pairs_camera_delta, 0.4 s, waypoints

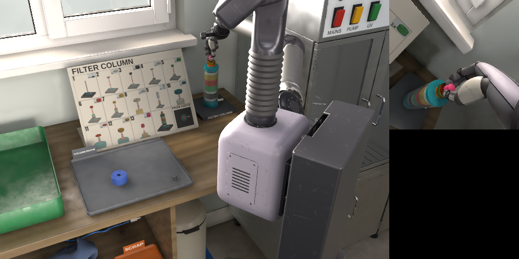R 62 -278 1552, 0 84 54, -35 -50 79, 9, tips 12 28 104, 20 48 105, 5 50 105, -8 37 47. Base. Camera 811, -1 -85 -53

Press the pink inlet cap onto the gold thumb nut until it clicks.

position x=+1 y=+3 z=+1 rotation rx=-0.4 ry=+0.2 rz=-0.2 grip=+2 thumb thumb_x=+0 thumb_y=-2 thumb_z=+0 index index_x=+0 index_y=+2 index_z=+0 middle middle_x=+0 middle_y=+2 middle_z=+0 ring ring_x=+0 ring_y=+0 ring_z=+0 | base forward=+0 left=+0 turn_left=+0.0
